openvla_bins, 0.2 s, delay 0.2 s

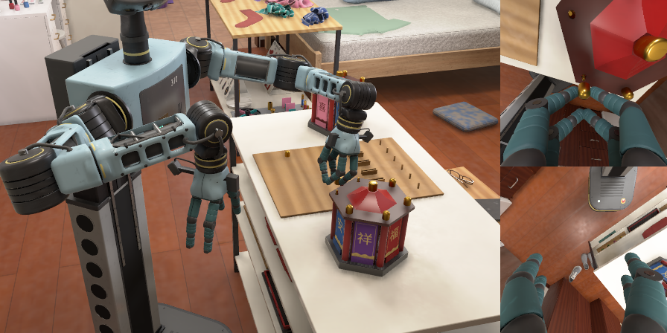R -70 113 1107, 1 86 52, 40 -48 78, 112, tips 19 -66 131, 19 66 131, -19 66 131, -19 -66 131. L 209 30 1421, -21 90 38, 53 43 -73, 12, tips 19 15 130, 19 -13 130, -19 -5 130, -19 6 130. Base. Camera 979, -1 -86 -51

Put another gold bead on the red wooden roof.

128 128 128 128 128 128 255 128 128 128 128 128 128 128 128 128 128 128 128 128 131 130 128 128 128 0 128 128 128 128 128 128 128 128 128 128 128 128 128 128 128
